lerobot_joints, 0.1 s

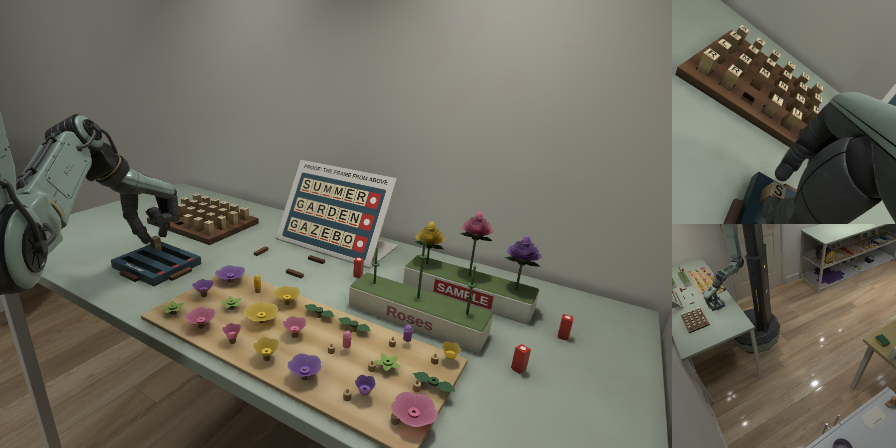R joints -89 -8 114 -30 -80 48, 179 411 50, 4 1 -100, 78 63 3, 9, tips 19 36 148, 21 76 151, 8 52 89, -13 48 79. Torso joints 693. Camera 351 -544 445, 22 90 -38, 97 -23 3
{"j1.pos": -88.6, "j2.pos": -8.4, "j3.pos": 114.2, "j4.pos": -29.7, "j5.pos": -80.2, "j6.pos": 47.9, "grip.pos": 7, "thumb_x.pos": 19.3, "thumb_y.pos": 36.5, "thumb_z.pos": 148.2, "index_x.pos": 21.1, "index_y.pos": 76.3, "index_z.pos": 150.6, "middle_x.pos": 7.8, "middle_y.pos": 52.0, "middle_z.pos": 88.5, "ring_x.pos": -13.5, "ring_y.pos": 48.5, "ring_z.pos": 79.2, "t1.pos": 692.7}

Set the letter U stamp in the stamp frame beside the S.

{"j1.pos": -88.5, "j2.pos": -7.9, "j3.pos": 116.3, "j4.pos": -29.4, "j5.pos": -82.4, "j6.pos": 46.5, "grip.pos": 7, "thumb_x.pos": 19.2, "thumb_y.pos": 36.7, "thumb_z.pos": 148.2, "index_x.pos": 20.2, "index_y.pos": 75.5, "index_z.pos": 150.5, "middle_x.pos": 7.4, "middle_y.pos": 52.2, "middle_z.pos": 89.0, "ring_x.pos": -13.5, "ring_y.pos": 48.5, "ring_z.pos": 79.0, "t1.pos": 692.7}
